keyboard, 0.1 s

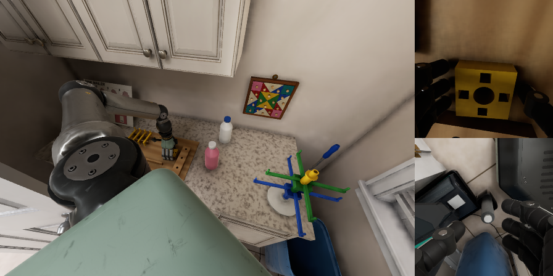R 239 1105 -302, -1 100 -1, -71 0 70, 40, tips 0 -30 145, 23 28 146, 0 28 146, -23 28 146. L -226 719 519, -1 100 -2, 15 2 99, 73, tips 0 46 145, 23 -45 147, 0 -45 147, -23 -44 147. Base. Head 45 48. Camera 1663, 0 74 67, 100 0 0

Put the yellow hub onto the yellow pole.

L> s1 x1 thumb 0 -2 0 index 0 2 0 middle 0 3 0 ring 0 2 0
